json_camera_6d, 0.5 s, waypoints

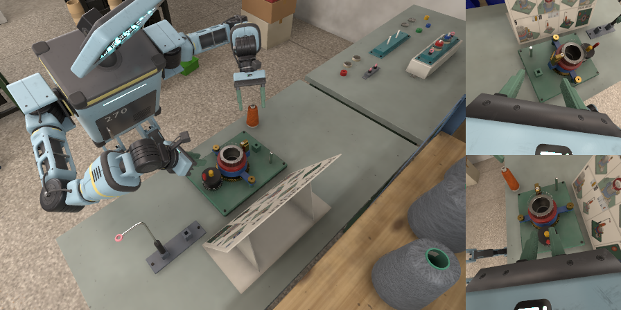R -106 15 895, 56 6 82, 65 58 -49, 23. L 70 -180 1032, 11 98 17, -99 12 -4, 72. Base. Camera 1750, -4 -62 -78
{"right": {"position": [-0.106, 0.015, 0.895], "rotation": [0.504, -0.814, -0.289, 0.654, 0.579, -0.488], "gripper": 0.023}, "left": {"position": [0.070, -0.180, 1.032], "rotation": [0.055, 0.161, -0.985, -0.992, 0.122, -0.035], "gripper": 0.072}, "base": [0.000, 0.000, 0.000]}

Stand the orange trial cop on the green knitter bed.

{"right": {"position": [-0.153, 0.038, 0.860], "rotation": [0.504, -0.813, -0.290, 0.654, 0.579, -0.487], "gripper": 0.023}, "left": {"position": [0.080, -0.232, 1.137], "rotation": [-0.063, 0.223, -0.973, -0.998, -0.013, 0.062], "gripper": 0.066}, "base": [0.000, 0.000, 0.000]}
